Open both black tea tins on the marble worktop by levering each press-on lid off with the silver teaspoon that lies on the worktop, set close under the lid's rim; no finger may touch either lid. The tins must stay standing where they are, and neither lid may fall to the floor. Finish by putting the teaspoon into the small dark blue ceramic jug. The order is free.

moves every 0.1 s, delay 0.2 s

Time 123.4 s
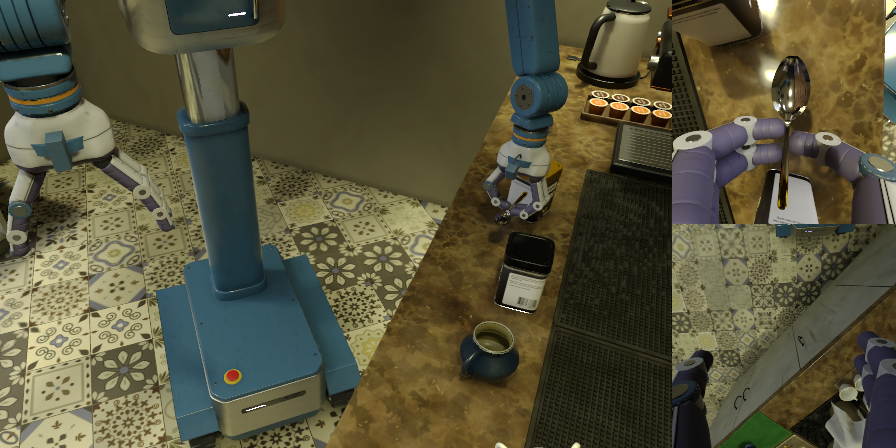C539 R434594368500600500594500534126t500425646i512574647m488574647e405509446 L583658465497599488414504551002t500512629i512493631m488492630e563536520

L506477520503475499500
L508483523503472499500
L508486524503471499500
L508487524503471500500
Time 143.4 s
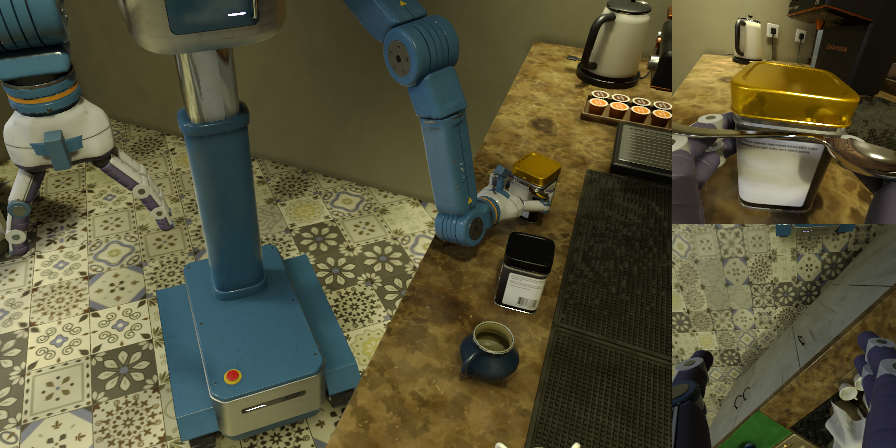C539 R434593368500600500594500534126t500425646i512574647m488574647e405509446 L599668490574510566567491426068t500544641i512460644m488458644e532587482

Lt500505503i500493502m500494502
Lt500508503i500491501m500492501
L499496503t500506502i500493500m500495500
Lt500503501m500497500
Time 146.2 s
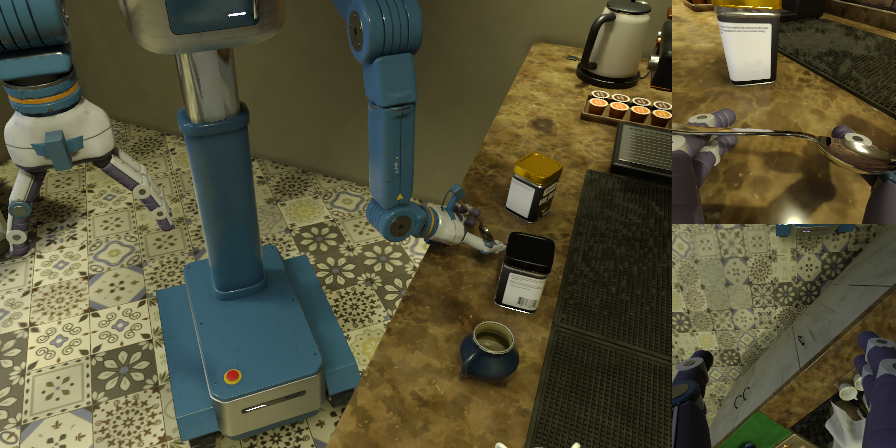C539 R434593368500600500594500534126t500425646i512574647m488574647e405509446 L572677465582547531537497407087t500553645i512449647m488449647e516570469

L500499503497501511500
hold
hold
hold
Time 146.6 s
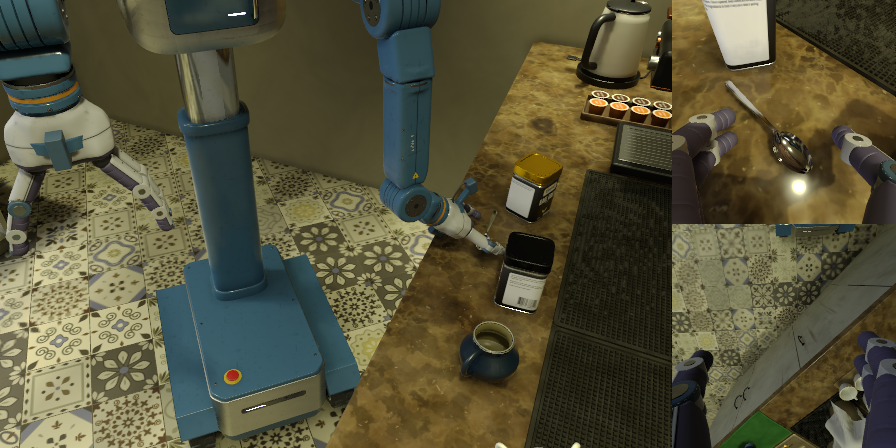C539 R434593368500600500594500534126t500425646i512574647m488574647e405509446 L572678465574561528536499407087t500553645i512449647m488449647e520563470

L500499502500500500500
L499495502t500490497i500508498m500508498
L496485501t500485491i500512493m500512493
L493474500499499500500i500513491m500513491
L492469501496495499500t500492492i500514486m500514486
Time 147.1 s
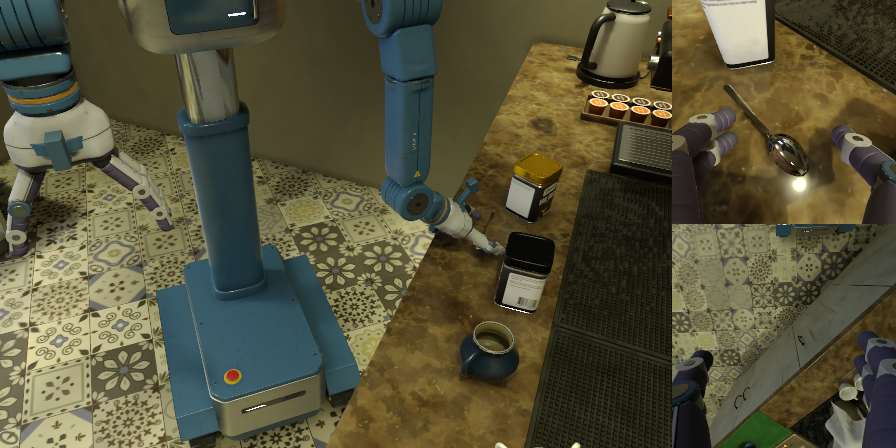C539 R434593368500600500594500534126t500425646i512574647m488574647e405509446 L572676465574561528536500407072t500544642i512455645m488456644e520560470

L494470504492490498500t500489491i500512490m500512490
L499477507485482496500t500491493i500511493m500511493
L504485511479475495500i500510498m500509498
L507490513476471495500t500497498i500506499m500506499
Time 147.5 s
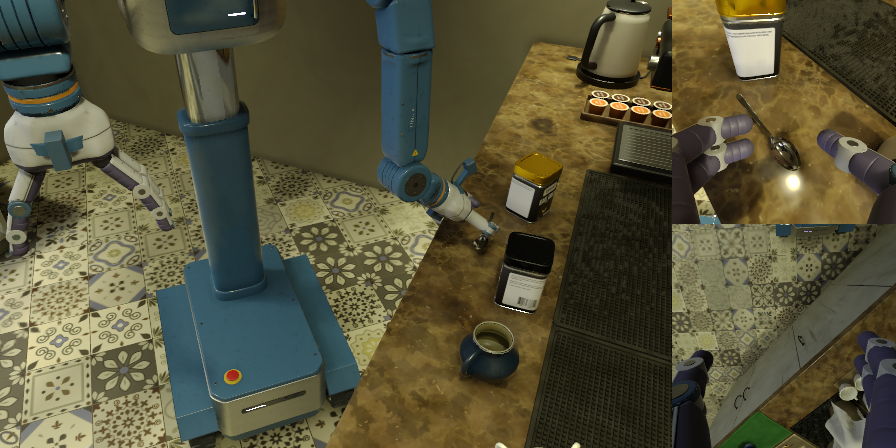C539 R434593368500600500594500534126t500425646i512574647m488574647e405509446 L569665465571563531549487414042t500531631i512471632m488471631e520548470

L508491514476470494500t500497500i500505500m500505500
L507491515475469494500t500495501
L506491514476469494500t500493499i500502499m500502499
L506492512477468494500t500499500i500501500m500501500
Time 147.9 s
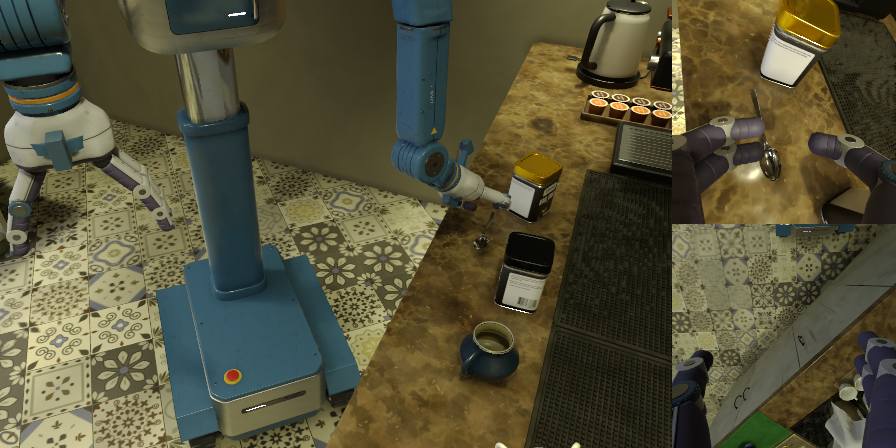C539 R434593368500600500594500534126t500425646i512574647m488574647e405509446 L572661470562570536577457452031t500526630i512478631m488478631e527541475

L505493511478467494500t500498499i500504499m500504499
L504493511478466494500t500492496i500509497m500509497
L503493510479467494500t500499500i500501500m500501500
L502494510479467494500t500500501i500497501m500497501
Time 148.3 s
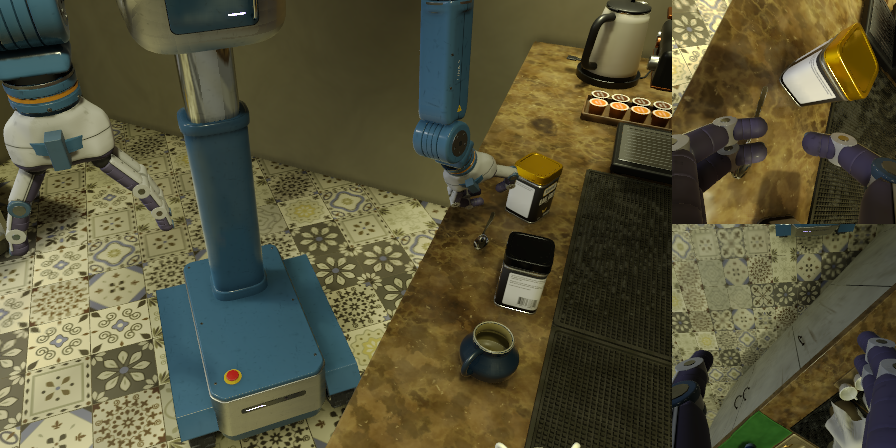C539 R434593368500600500594500534126t500425646i512574647m488574647e405509446 L573659473551577538583444501026t500523629i512480630m488480630e535536482

L502494511480466494500
L503494510481466494500m500497501
L502494508482465495500
L501494506483464496500
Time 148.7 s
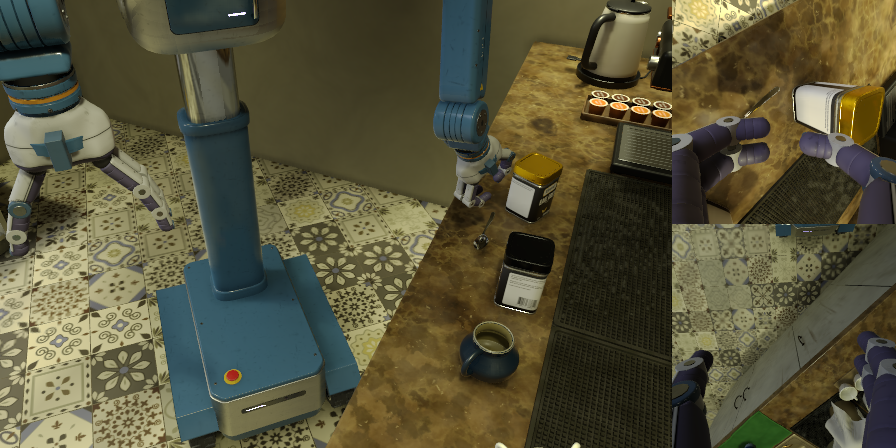C539 R434593368500600500594500534126t500425646i512574647m488574647e405509446 L574657476539585536564447556025t500522629i512480631m488480630e543531491

L501494505484465496500
L501494505484464497500
L500495506484464497500
L500495505484463497500
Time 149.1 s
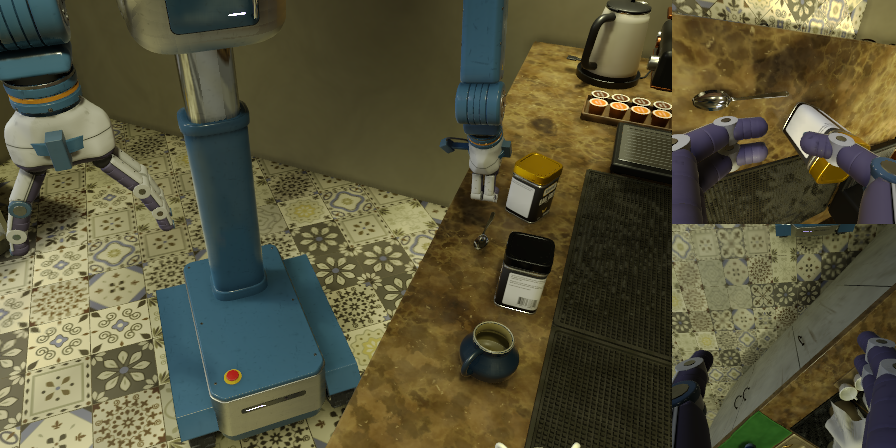C539 R434594368500600500594500534126t500425646i512574647m488574647e405509446 L574655476525592530516466593025t500522629i512479631m488479631e549528500

L501494503486463498500
L501494501488463501500
L501493499488462502500
L500493498488462502500
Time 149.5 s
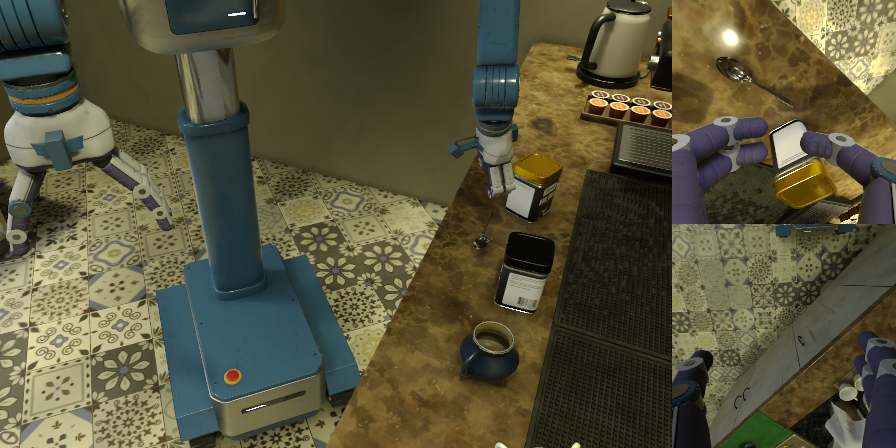C539 R434593368500600500594500534126t500425646i512574647m488574647e405509446 L574654476515597521470485594025t500522629i512479631m488479631e555527510

L500494499489463502500
L500497500490465503500
L500501501491469502500
L499508503494479501500
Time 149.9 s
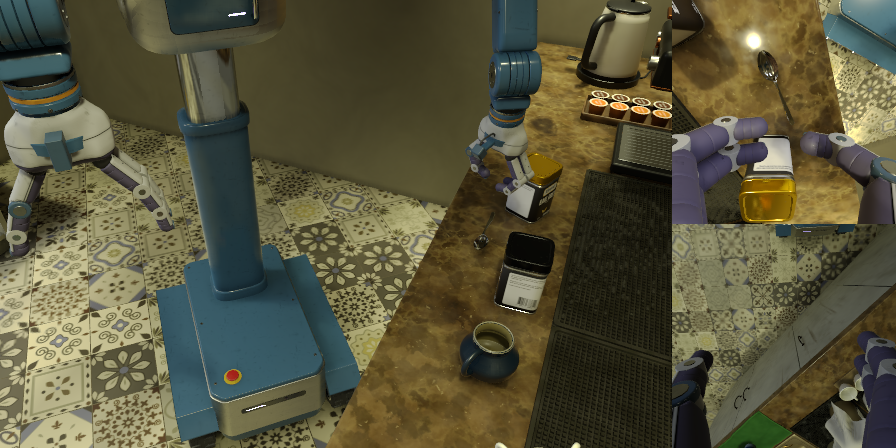C539 R434593368500600500594500534126t500425646i512574647m488574647e405509446 L574653472502600507421498561025t500522629i512479631m488479631e560528520

L499511505497489501500
L499507506499495500500
hold
hold
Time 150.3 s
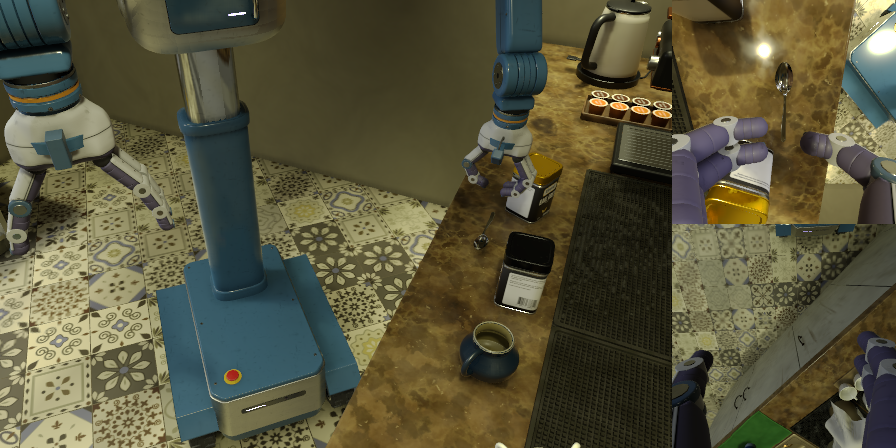C539 R434593368500600500594500534126t500425646i512574647m488574647e405509446 L574657470500600500410500543025t500522629i512479631m488479631e561531520

hold
hold
hold
R499504504e506530482 L499501507e492507476
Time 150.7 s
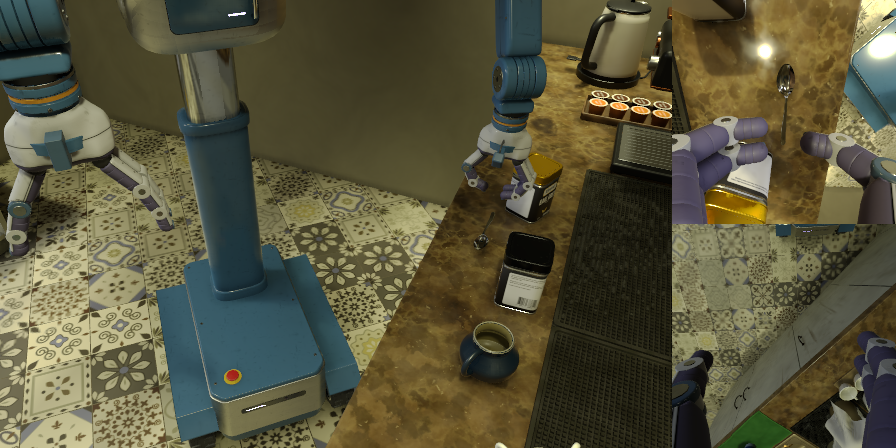C539 R434593368500600500594500534126t500425646i512574647m488574647e405509446 L574657470500600500410500543025t500522629i512479631m488479631e561531520

R499511504e506538482 L499508507e492514476
R498519504e506546482 L498516507e492522476
R499523503500500500500e506549482 L499521506e492526475
R499526503e506550482 L499524506e491528474
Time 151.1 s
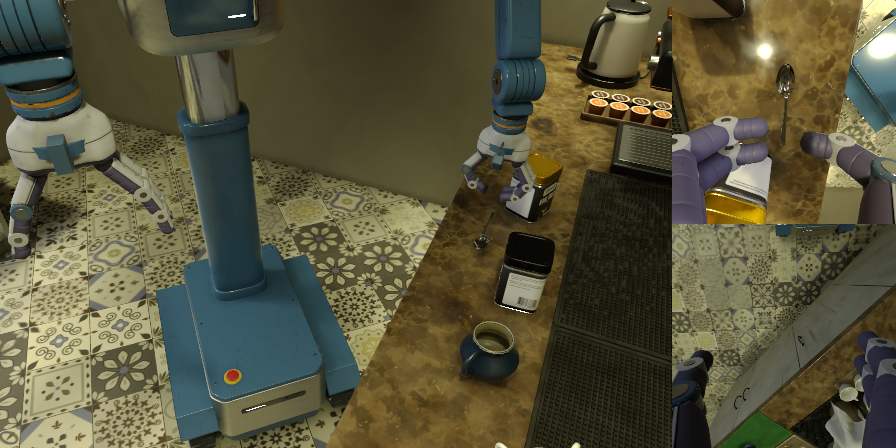C539 R434597368500600500594500534126t500425646i512574647m488574647e405514446 L574660470500600500410500543025t500522629i512479631m488479631e561535519

R499523503e506549482 L499521506e492526476
R499518503e506547483 L498516507e493524481
R499508503e506541484 L498507507e493516483
hold
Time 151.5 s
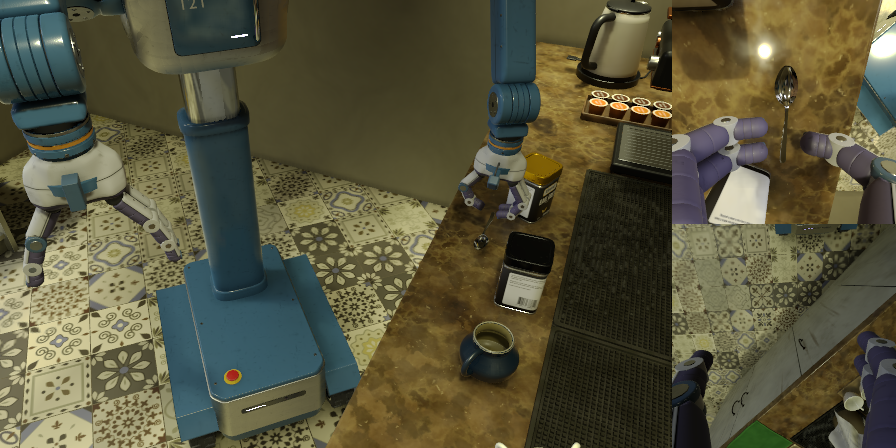C539 R434608368500600500594500534126t500425646i512574647m488574647e406523446 L574671470500600500410500543025t500522629i512479631m488479631e561545518

hold
hold
L499498507
hold
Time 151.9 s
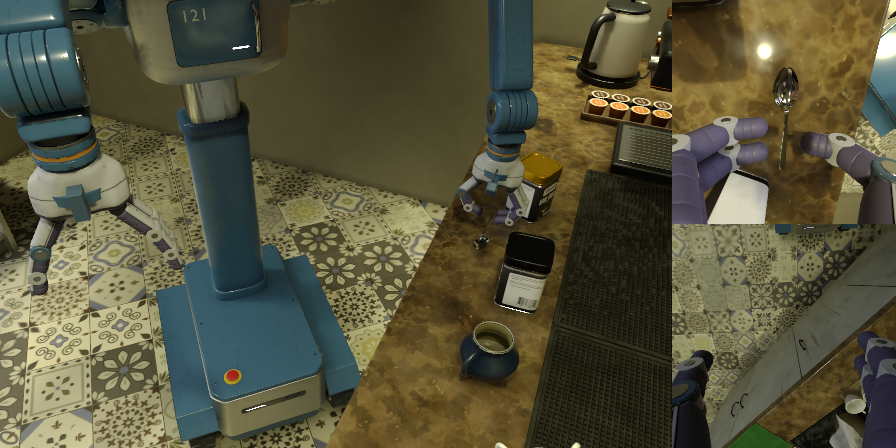C539 R434608368500600500594500534126t500425646i512574647m488574647e405525446 L574672470500600500410500543025t500522629i512479631m488479631e561546519

L500502509498500499500
L500507511495500499500
L500512513492500498500
L500516514490500497500
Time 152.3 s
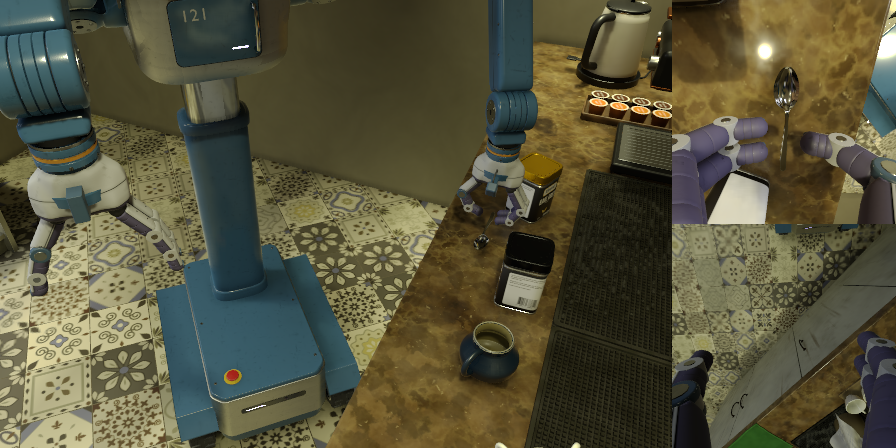C539 R434609368500600500594500534126t500425646i512574647m488574647e405525446 L574673470501600498410502544025t500522629i512479631m488479631e562547521

L498517513492500498500
L497514510496500499500
L496511508498500499500
R498500502 L495507507
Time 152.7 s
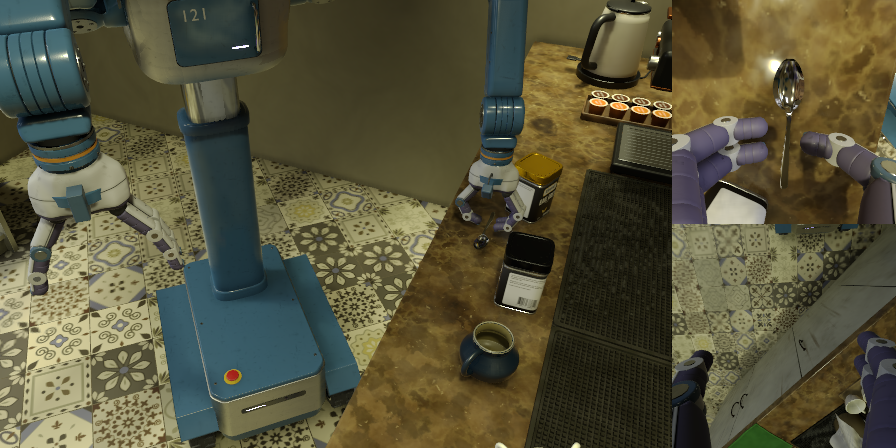C539 R434608368500600500594500534126t500425646i512574647m488574647e405525446 L575681472503599486410509543026t500522629i512479631m488479631e565553526

L495503507
hold
hold
Lt500501501
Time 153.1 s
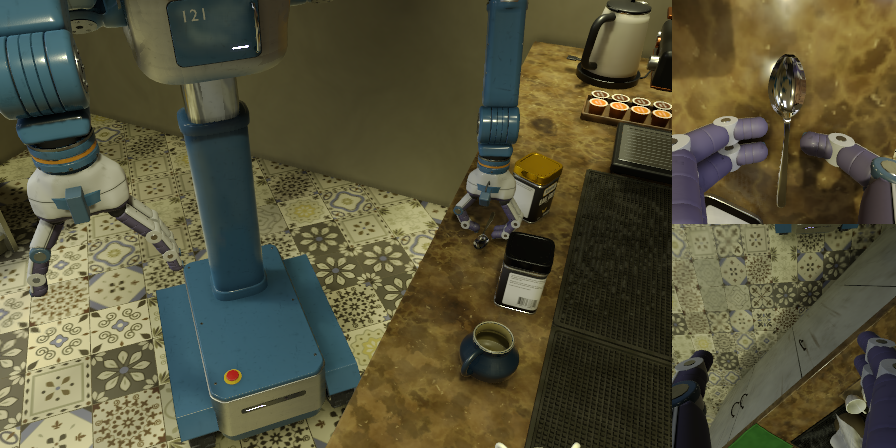C539 R434608368500600500594500534126t500425646i512574647m488574647e405525446 L575684472504599485410510542025t500521629i512479631m488479631e565554523

Lt500497501i500503500m500502500
Lt500495501i500505500m500505500
Li500505500
Li500505500m500505500
Lt500498501i500505500m500505500
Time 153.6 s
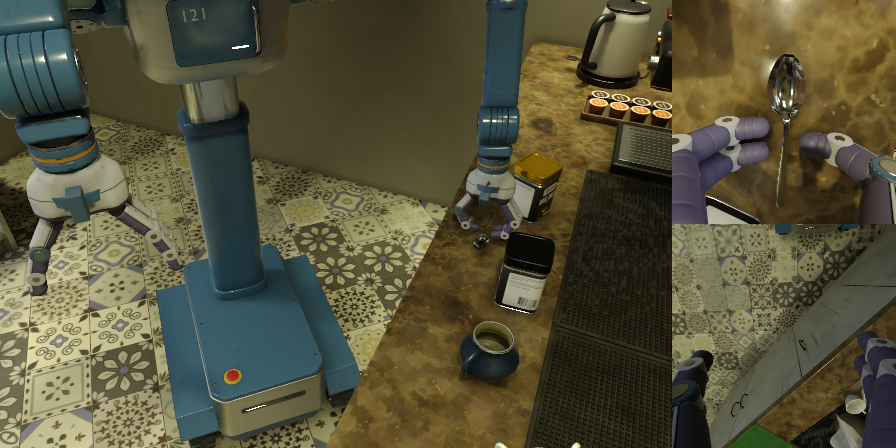C539 R434608368500600500594500534126t500425646i512574647m488574647e405525446 L575684472504599485410510542019t500518629i512482631m488482631e565554523

Lt500498501i500505500m500505500
Lt500497500i500505500m500505500
Lt500497500i500505500m500505500
Lt500496500i500505500m500505500
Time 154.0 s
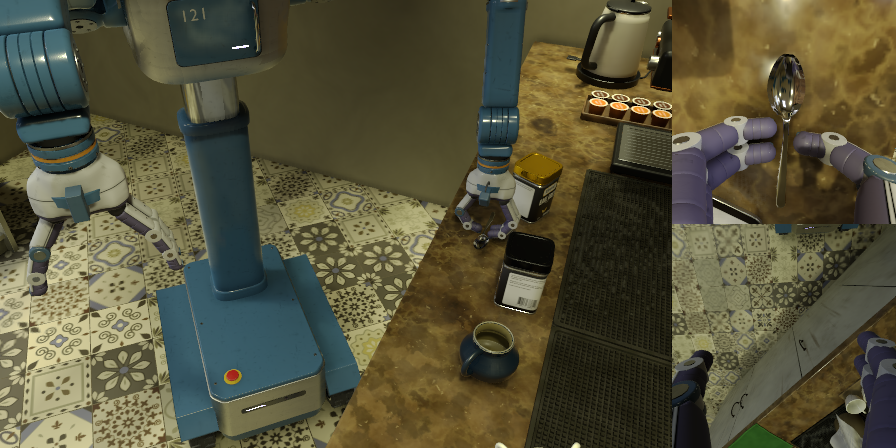C539 R434608368500600500594500534126t500425646i512574647m488574647e405525446 L575684472504599485410510542011t500516629i512487631m488487631e565554523

Li500505500m500505500
Lt500496501i500505500m500505500
Lt500500499i500501499m500501499
hold
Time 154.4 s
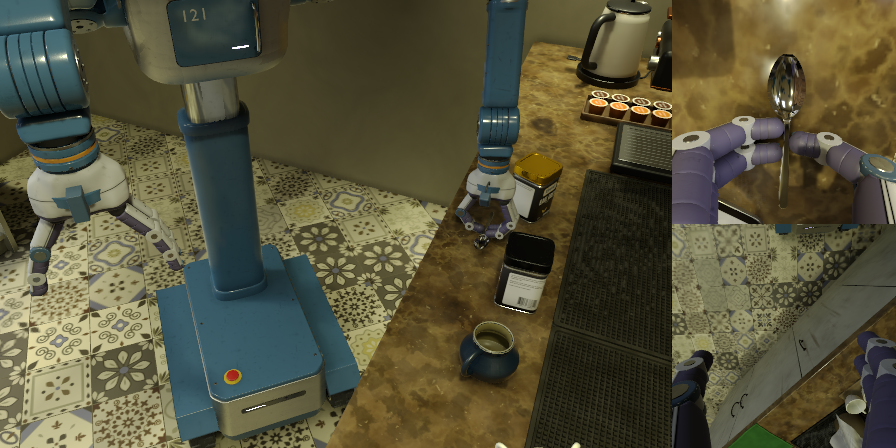C539 R434608368500600500594500534126t500425646i512574647m488574647e405525446 L575684472504599485410510542003t500512630i512493631m488492631e565554523

hold
Lt500498500i500502499m500502500
hold
hold
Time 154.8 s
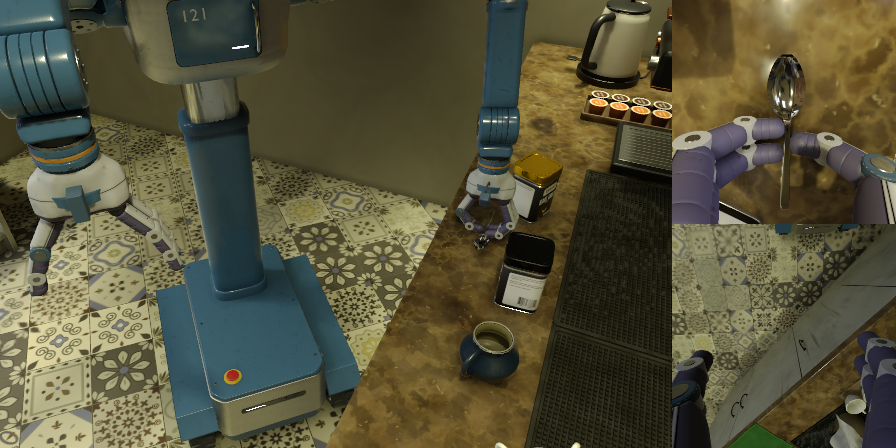C539 R434609368500600500594500534126t500425646i512574647m488574647e405525446 L575684472504599485410510542003t500513628i512492631m488492630e565554523

L496495508
L496492508
L496490508
L496490508
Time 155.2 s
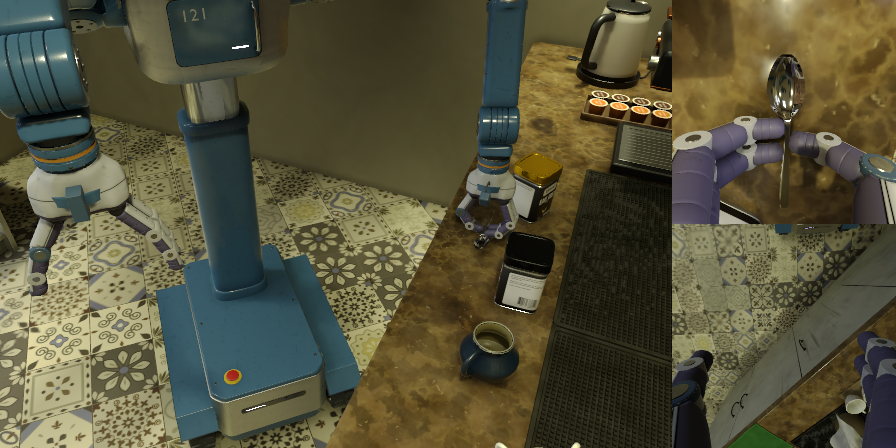C539 R434609368500600500594500534126t500425646i512574647m488574647e405525446 L575683472504599485410510542003t500513630i512493631m488493631e565554524

hold
Lt500497498m500502499
Lt500498499i500502499
L497497507
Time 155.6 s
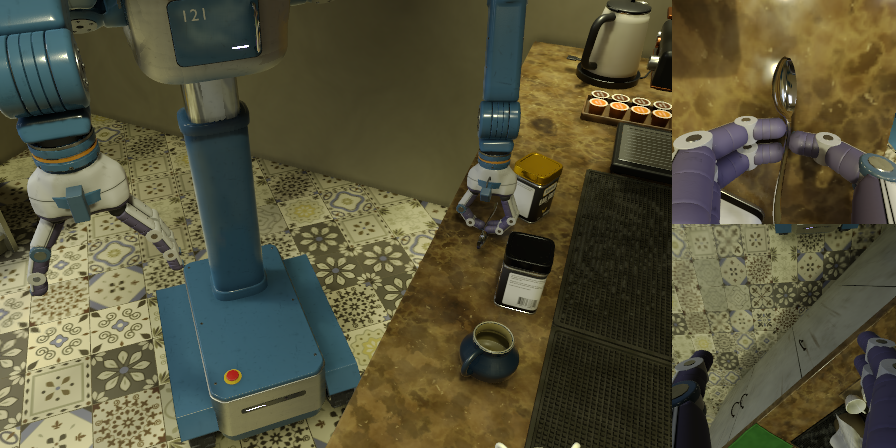C539 R434608368500600500594500534126t500425646i512574647m488574647e405525446 L575682472504599485410510542001t500512629i512494630m488494631e565553526

Li500502499
hold
Lt500498499i500502499m500502499
Li500503499m500503499
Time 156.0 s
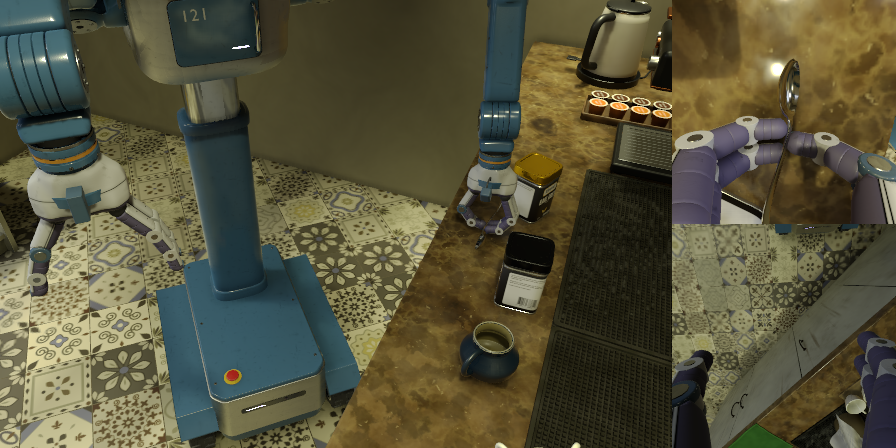C539 R434609368500600500594500534126t500425646i512574647m488574647e405525446 L575682472504599485410510542000t500511629i512494630m488494630e565553526

hold
Lt500498499
Lt500497499
Lt500499500i500501500
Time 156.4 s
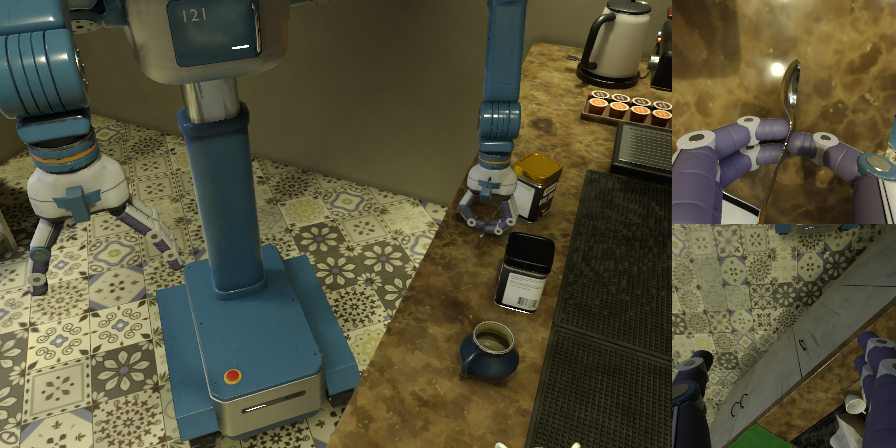C539 R434608368500600500594500534126t500425646i512574647m488574647e405525446 L575682472504599485410510542000t500509628i512496630m488496630e565553526

hold
hold
L498497509503501504500
L499497509506501509500
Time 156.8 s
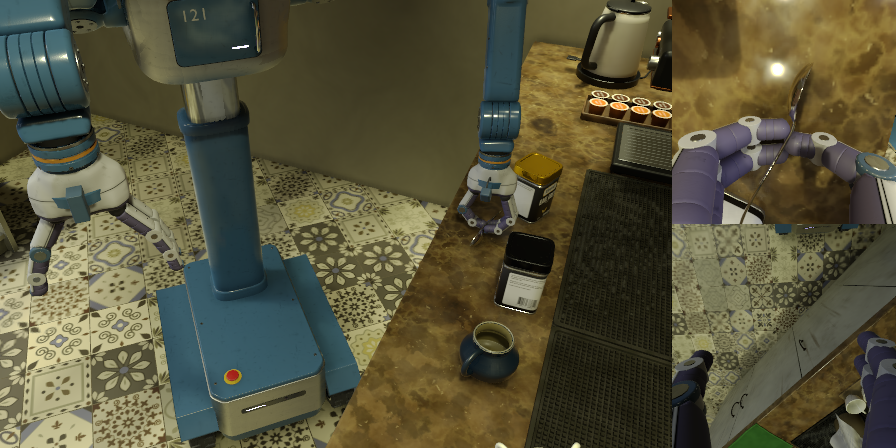C539 R434608368500600500594500534126t500425646i512574647m488574647e405525446 L575682472504599485410510542000t500509628i512496630m488497630e565553526

L498498506506502511500t500499500
L498499505507502514500
L498499504506502515500
L497497502503501509500
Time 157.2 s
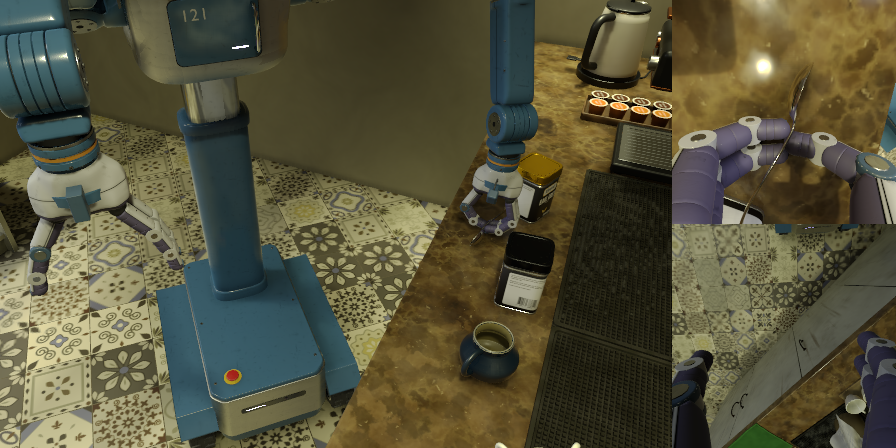C539 R434608368500600500594500534126t500425646i512574647m488574647e405525446 L575683473491599493410495544000t500509628i512496630m488497630e564555519

Li500501500
Lt500499500
L500497506500500500500m500501500
hold
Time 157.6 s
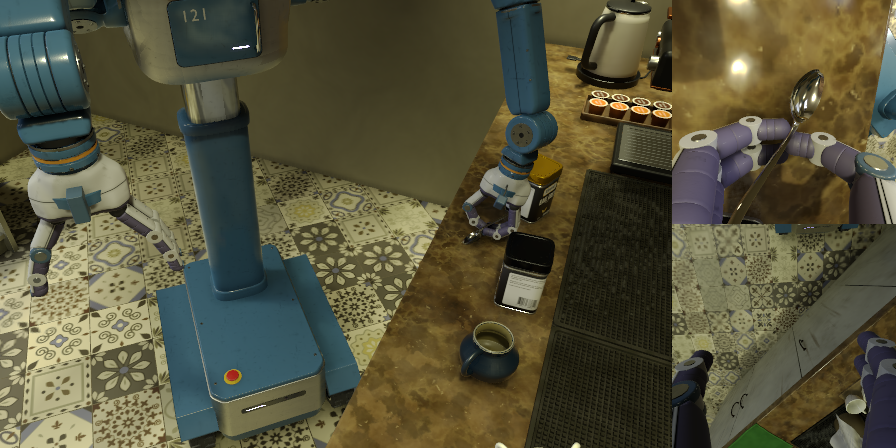C539 R434609368500600500594500534126t500425646i512574647m488574647e405525446 L574683472479598497412483544000t500508628i512497630m488497630e563556516

hold
hold
Lt500503500i500496500m500496500
Lt500510502i500488501m500487501
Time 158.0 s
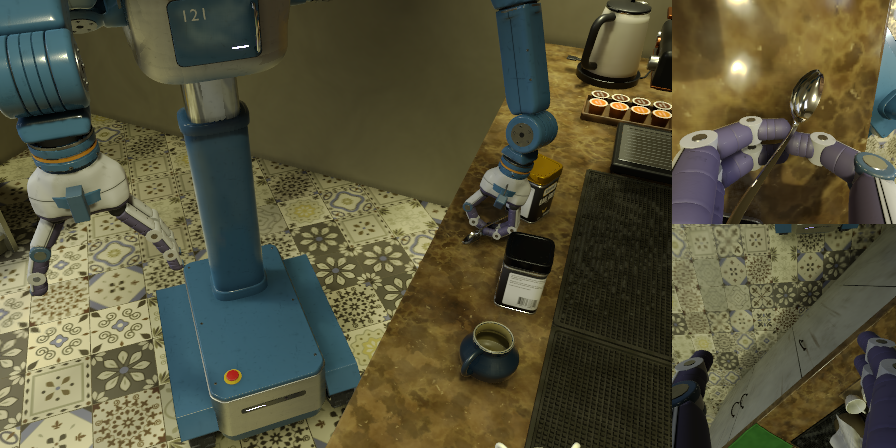C539 R434609368500600500594500534126t500425646i512574647m488574647e405525446 L574683472479598496412483545000t500508629i512497630m488497630e563556516

Lt500514502i500483501m500483501
Lt500511500
Lt500507500i500491500
Lt500502499m500496500
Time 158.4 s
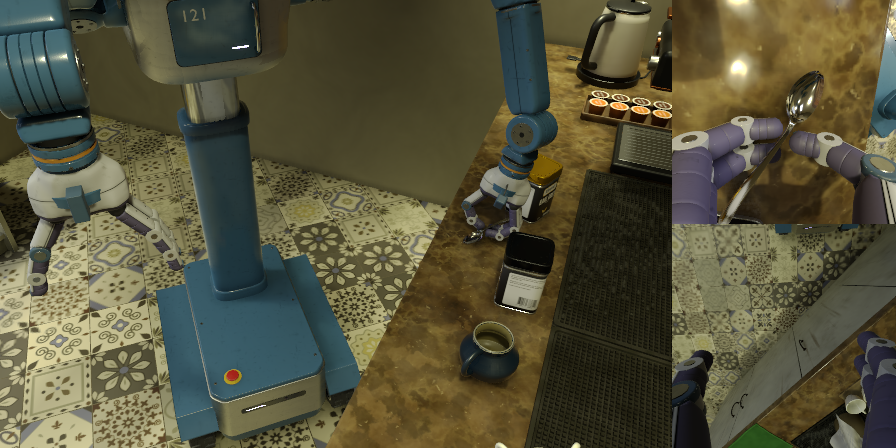C539 R434608368500600500594500534126t500425646i512574647m488574647e405525446 L574683472479598496412483545020t500520630i512483631m488483631e563556516

Lt500501500
hold
hold
hold
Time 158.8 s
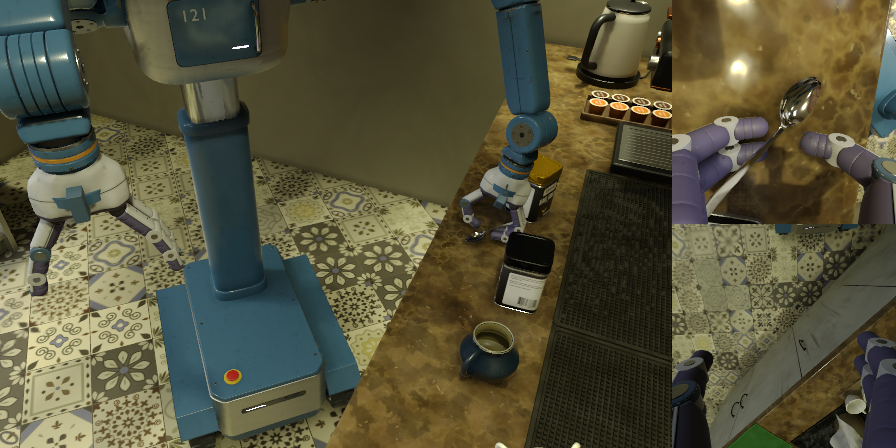C539 R434608368500600500594500534126t500425646i512574647m488574647e405525446 L574683472479598496412483545026t500522629i512479631m488479631e563556516

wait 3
L500496506
L499493506500499497500
L498490506499499494500
L498488506499499493500
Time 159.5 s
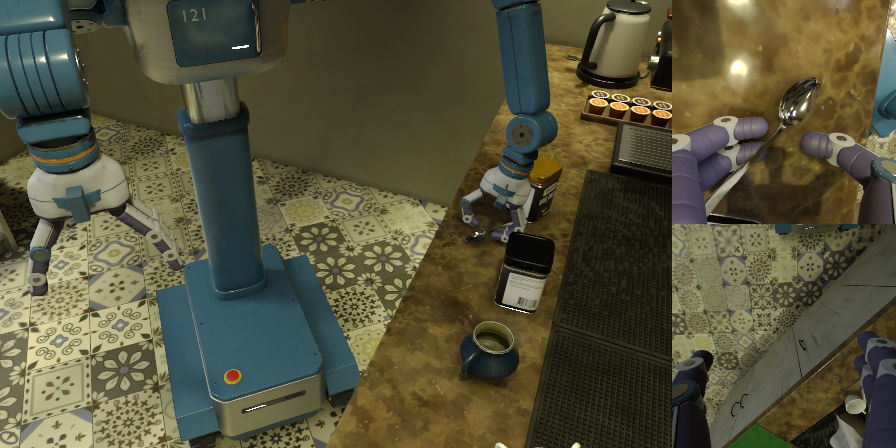C539 R434609368500600500594500534126t500425646i512574647m488574647e405525446 L574682472481598496412484545026t500522630i512479631m488479631e563556517

L497485505500499492500
L497483503502499491500
L496482502503499491500
L496484501504499492500
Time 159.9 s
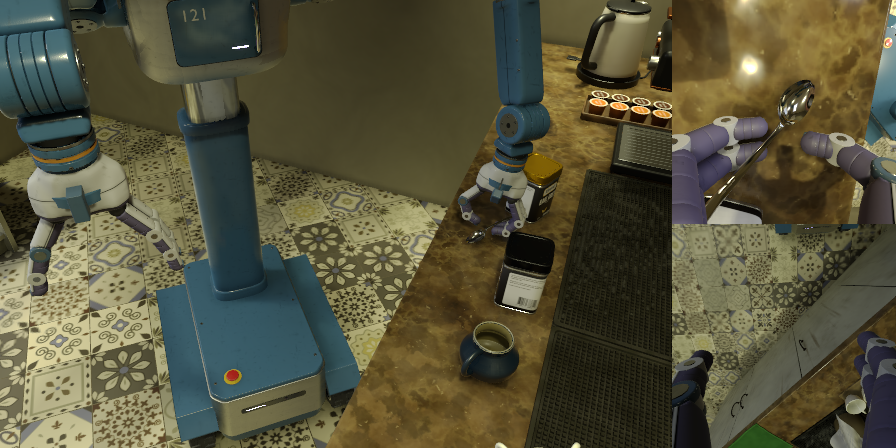C539 R434608368500600500594500534126t500425646i512574647m488574647e405525446 L574678472492600495410494544026t500522630i512479631m488479631e563551521

L497487502505500495500
hold
L499496506501500499500
hold
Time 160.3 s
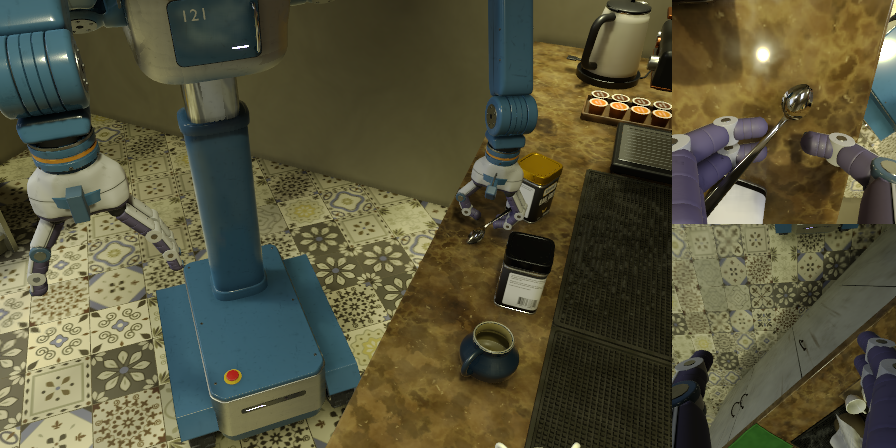C539 R434609368500600500594500534126t500425646i512574647m488574647e405525446 L573674470499600500410499543026t500522630i512479631m488479631e560547518

hold
L498497507
L498499507t500509500i500491500m500491500
L497503507t500514505i500479513m500479513
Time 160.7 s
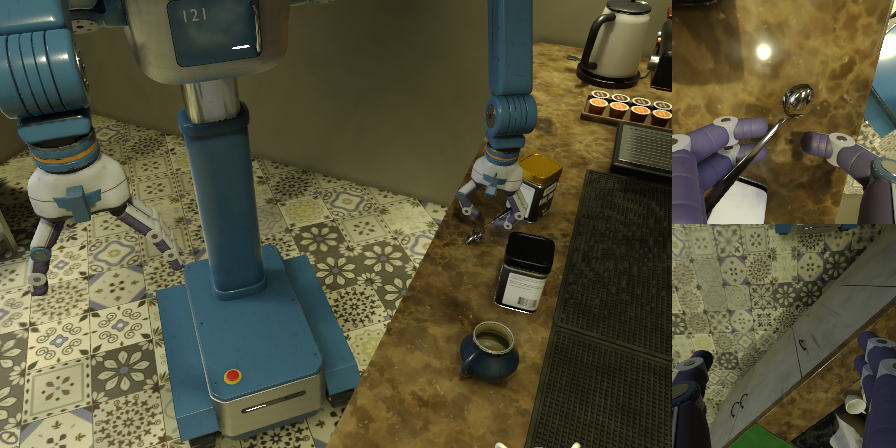C539 R434608368500600500594500534126t500425646i512574647m488574647e405525446 L574674470500600500410500543026t500522630i512479631m488479631e561547518

L497507508t500518514i500478516m500478516
L497508508t500516515
L496506508t500510510m500494505
L496503508500500498500
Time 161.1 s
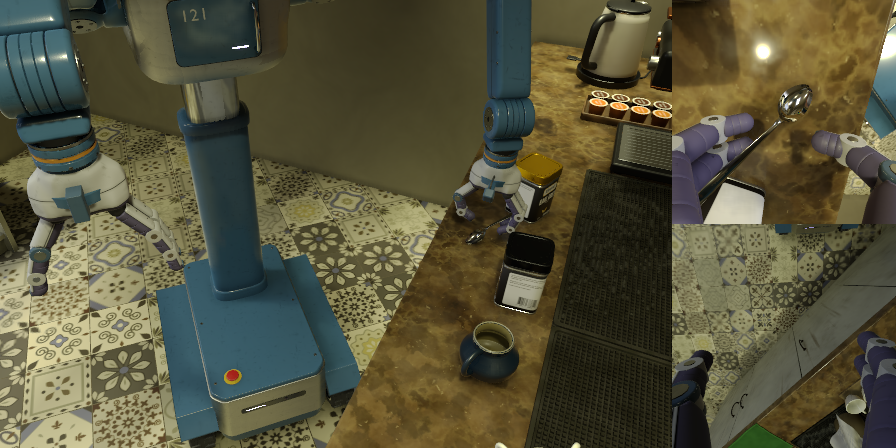C539 R434608368500600500594500534126t500425646i512574647m488574647e405525446 L573677470499600500410499543066t500540641i512457645m488457645e560548515

L496500508500500497500
L495498508499499497500
L495497508499500497500t500501500
L496498509499500497500t500501500
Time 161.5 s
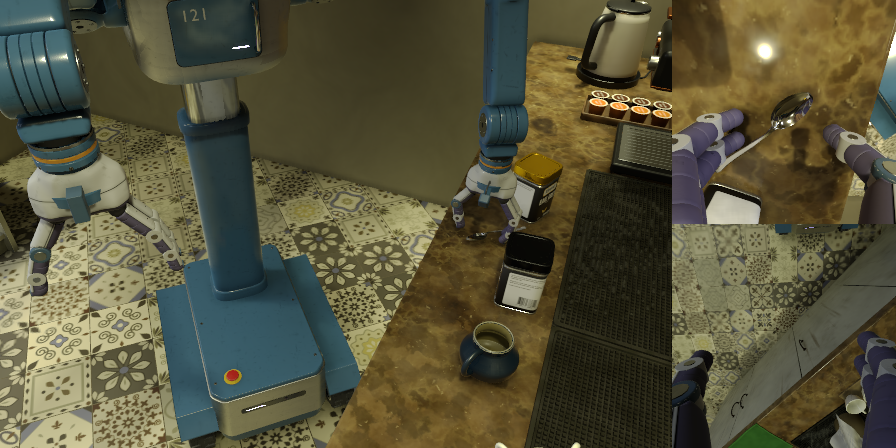C539 R434608368500600500594500534126t500425646i512574647m488574647e405525446 L572679471502600500410502544072t500545646i512456647m488455647e560549514

L496498509499500497500
L496498508
L495498508
L495498508
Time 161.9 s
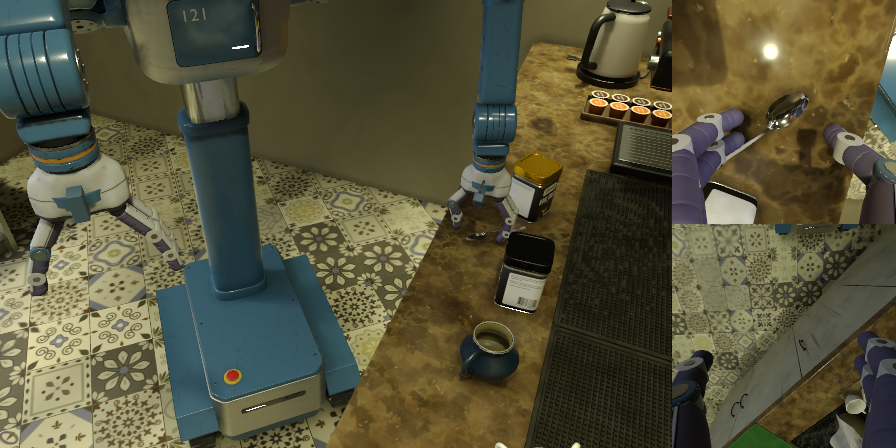C539 R434608368500600500594500534126t500425646i512574647m488574647e405525446 L571679471506600497410506543073t500545646i512456647m488455647e560548515

L496497508
L496497508
L496498509
L496499509
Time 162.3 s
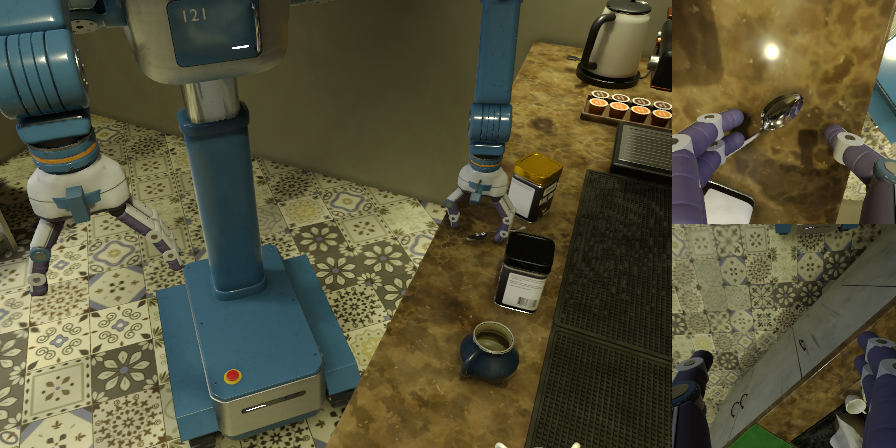C539 R434609368500600500594500534126t500425646i512574647m488574647e405525446 L570679471506600497410506543073t500545646i512456647m488455647e560548515

L496498508
L497498508
hold
hold
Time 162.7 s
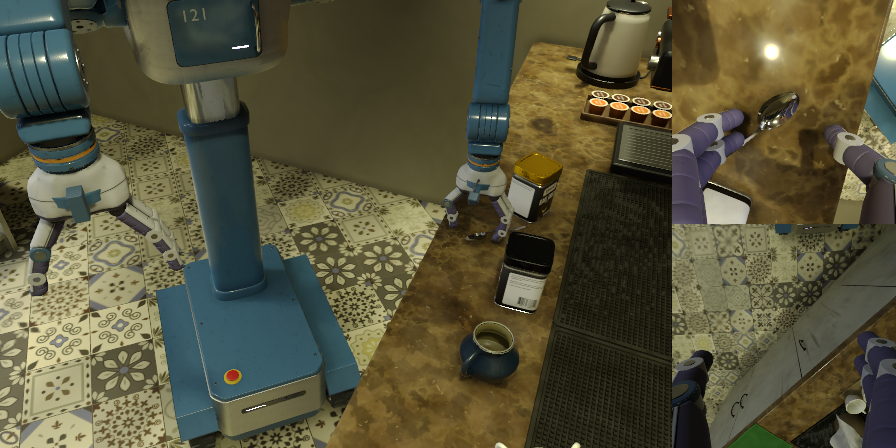C539 R434608368500600500594500534126t500425646i512574647m488574647e405525446 L569679472506600497410506543073t500545646i512456647m488455647e560548516

hold
L498494507t500495494i500509488m500510488
L497489506t500490490i500512485m500512485
L497486506501501500500t500488485i500511486m500511486
L499486506501503500500t500490488i500510492m500510492
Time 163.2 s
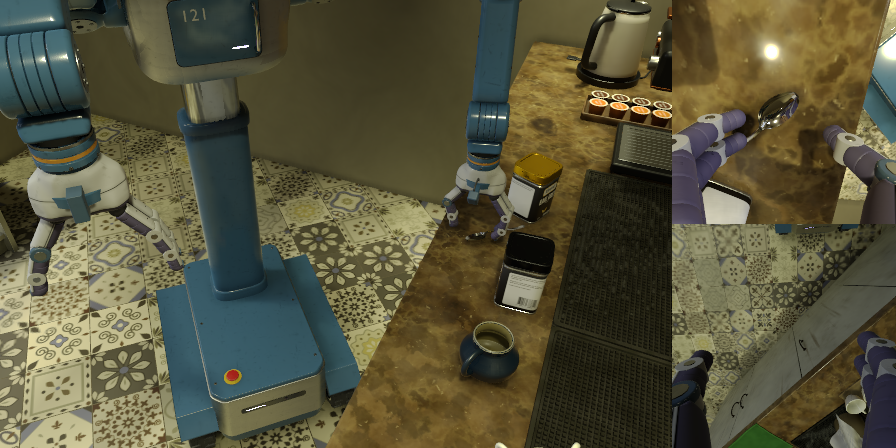C539 R434609368500600500594500534126t500425646i512574647m488574647e405525446 L569677472506600497410506543059t500541641i512464638m488465638e560547517

L501490506501507500500t500493493i500510497m500510497
L502493506501511501500i500510499m500510499
L503496506501513501500t500497500i500505500m500505500
L504497506501514501500t500495500i500503500m500503500
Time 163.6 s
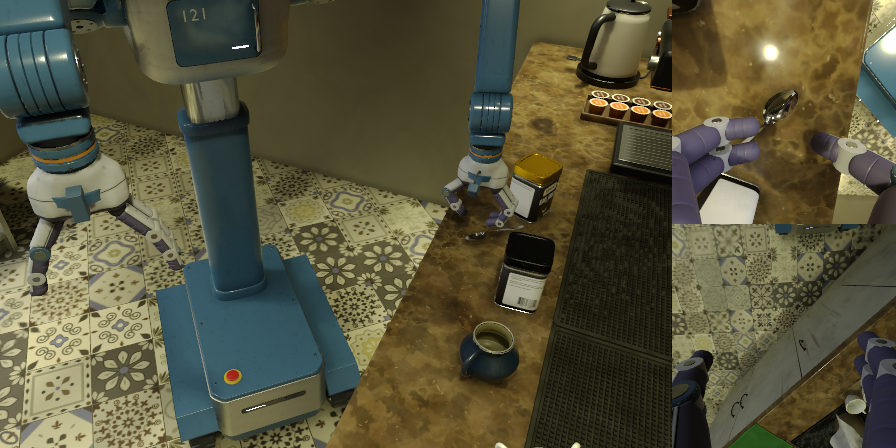C539 R434608368500600500594500534126t500425646i512574647m488574647e405525446 L569674471505600498414505551036t500529629i512476631m488476631e561546520

L504498506501515501500i500500499m500500499
L504498506502515501500t500492498i500504498m500504498
L504497506502515501500t500496500i500501500m500501500
L503497506501515501500t500495498i500506499m500505499
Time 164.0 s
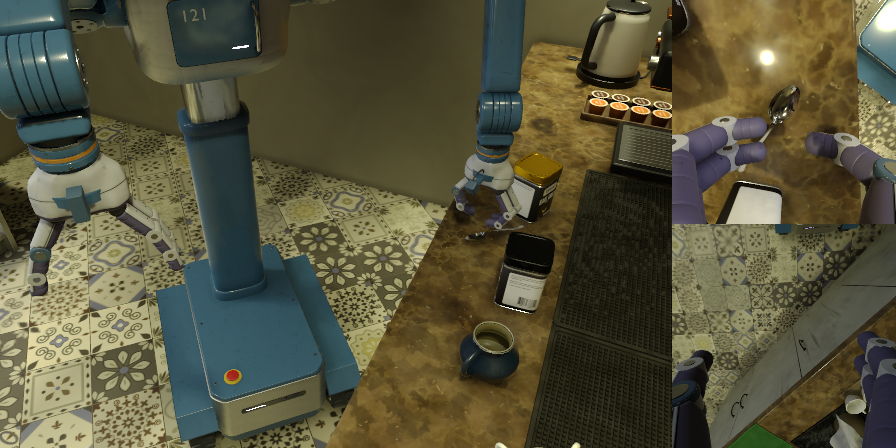C539 R434608368500600500594500534126t500425646i512574647m488574647e405525446 L572674471503600498428503569028t500524629i512479630m488479630e561546520

L504497505501515500500t500500501i500499501m500499501
L504497506501514500500
L504497506501514501500
L504498506501514501500
